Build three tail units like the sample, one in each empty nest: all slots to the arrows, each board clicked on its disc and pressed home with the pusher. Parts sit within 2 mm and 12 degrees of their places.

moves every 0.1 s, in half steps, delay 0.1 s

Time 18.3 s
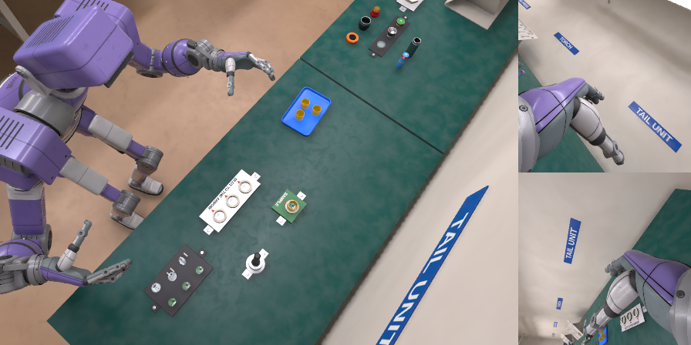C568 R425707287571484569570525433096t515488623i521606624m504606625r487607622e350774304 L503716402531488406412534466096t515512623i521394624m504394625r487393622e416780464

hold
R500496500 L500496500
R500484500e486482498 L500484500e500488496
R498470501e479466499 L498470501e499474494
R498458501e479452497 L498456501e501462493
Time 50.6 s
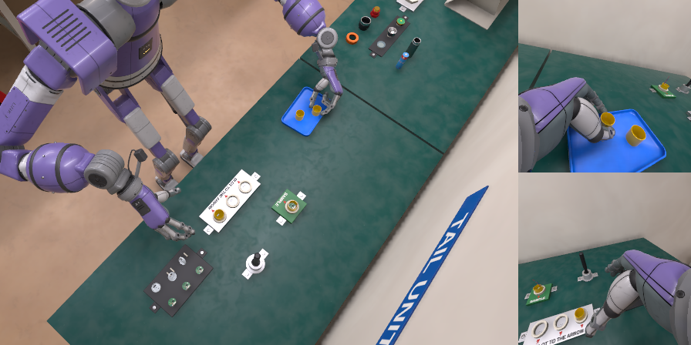C568 R461735315558579520533500406096t515488623i521606624m504606625r487607622e352712343 L561771416452564440422500563014t515473624i515432625m506457574r490460566e513718506

Lt500496500i500504500
Lt500497499i500503499m500500499r500500499
Lt501493498i501507498m500500497r500500497
Lt501491497i501509497
Lm500500497r500500497
Li501509498m500500497r500500497
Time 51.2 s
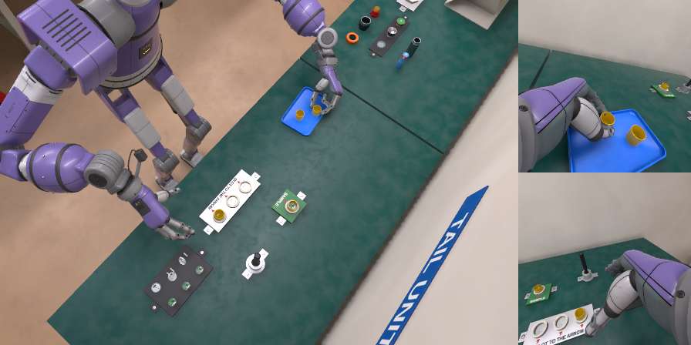C568 R461735315558579520533500406096t515488623i521606624m504606625r487607622e352712343 L561771416452564440422500563012t515472624i516433625m506457571r490460563e513718506

Lt500491498m500500497r500500497
Lm500500497r500500497
L500496500
L496474496t501491498m500500497r500499497
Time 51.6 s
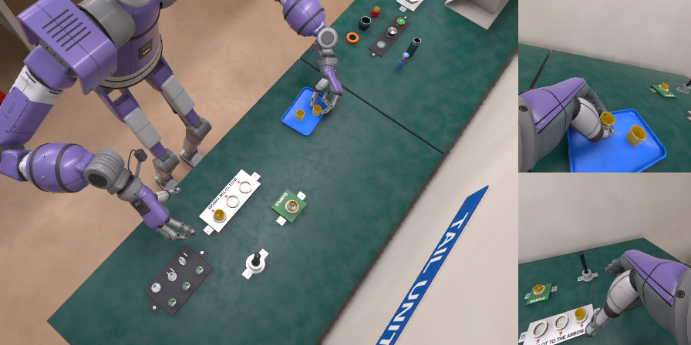C568 R461735315558579520533500406096t515488623i521606624m504606625r487607622e352712343 L561770416452564440422500563012t515472624i516433625m506457567r490460559e513718506

L492450488
L473434468500502500500m500500497r500499498
L454432445500504500500
L439448426499506501500m500499498r500499499
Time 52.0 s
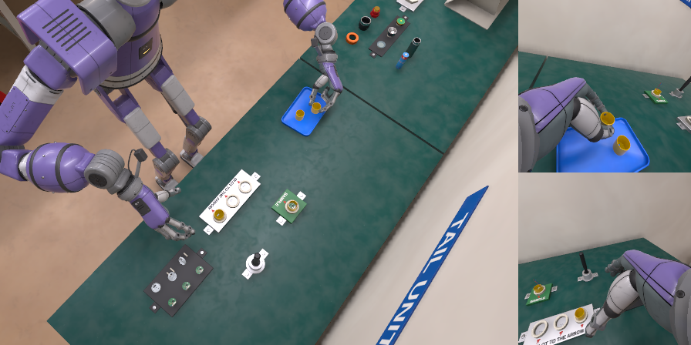C568 R461735315558579520533500406096t515488623i521606624m504606625r487607622e352712343 L554758408451565441423500564012t515472624i516433625m506457564r490459557e515711509

L430466417499506501500
L425484411e522500471
L426494413500504500500m500499499r499499499
L425498411500506500500
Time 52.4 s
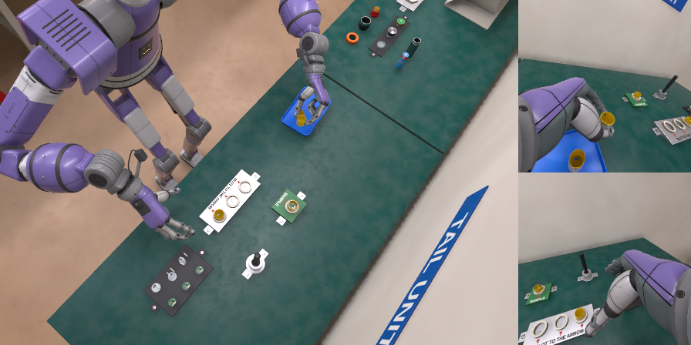C568 R461735315558579520533500406096t515488623i521606624m504606625r487607622e352712343 L541755392449564443425500566012t515472624i516433625m506456563r490458556e519710504

L425500411500506500500
L425500411500504500500
L426500413500504500500
L426500413500504500500
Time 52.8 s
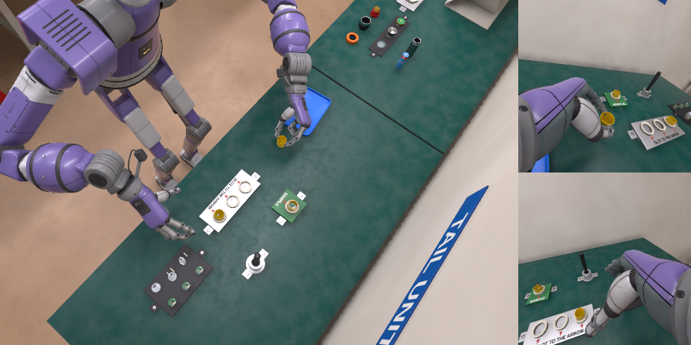C568 R461735315558579520533500406096t515488623i521606624m504606625r487607622e352712343 L525755374447564445428500569012t515472624i516433625m506455563r489457556e519721491

L428500412500506500500
L426500410499506499500
L426500413499504499500
L423504413500504500500
